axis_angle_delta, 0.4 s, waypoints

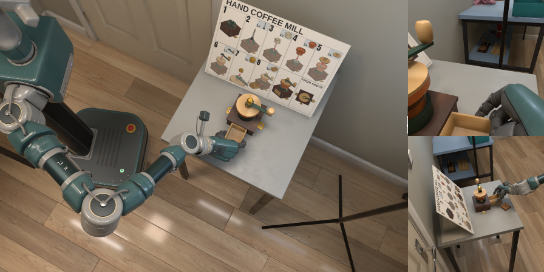R 639 -49 51, 22 57 -79, 94 -34 3, 34, tips 15 14 124, 14 81 125, 6 45 63, -10 43 56, -22 42 51. Base. Camera 612 -424 1283, -6 28 -96, 99 15 -2

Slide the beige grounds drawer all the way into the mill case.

position: 0.3 0.5 -0.1; rotation: 0.99 -0.13 -0.06 1.3; gripper: 1.9; thumb: 0.2 2.6 -0.5; index: 0.4 -2.6 -0.5; middle: 0.0 0.0 0.0; ring: 0.0 0.0 0.0; little: 0.0 0.0 0.0
base: 0.0 0.0 -0.1
